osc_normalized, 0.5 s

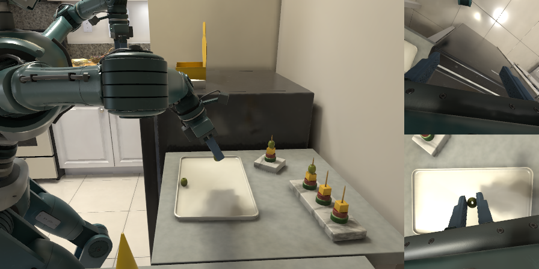R 481 -239 106, 48 -8 -87, -17 -99 0, 18. L 329 229 308, 0 0 -100, 0 100 0, 110. Base. Camera 151 -891 430, 38 86 -35, 92 -40 0

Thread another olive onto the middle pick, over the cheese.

[0.371, -0.526, 0.172, -0.013, -0.003, -0.084, 0.70, 0.000, 0.000, 0.000, 0.000, 0.000, 0.000, -1.00, 0.000, 0.000, 0.000]
